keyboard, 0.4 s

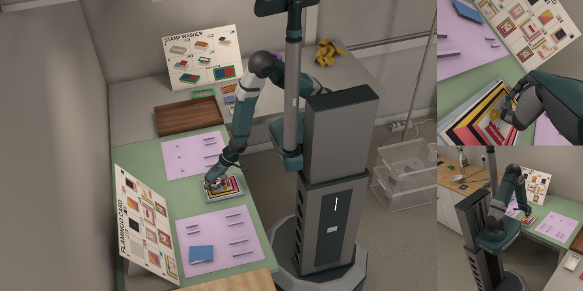R -130 1342 1225, -5 100 6, -92 -2 -38, 2, tips 18 33 107, 18 58 108, 7 43 69. Base. Camera 1360, -6 67 74, 100 9 0

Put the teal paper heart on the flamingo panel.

> f3 x2
